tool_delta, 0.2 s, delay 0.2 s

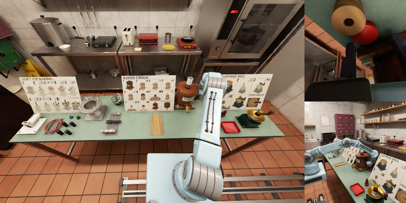R 416 678 683, -17 98 5, -28 0 -96, 50. Base. Head 0 49. Camera 722, 0 75 66, 100 0 0

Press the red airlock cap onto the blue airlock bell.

R498489498499500496510 B500500500
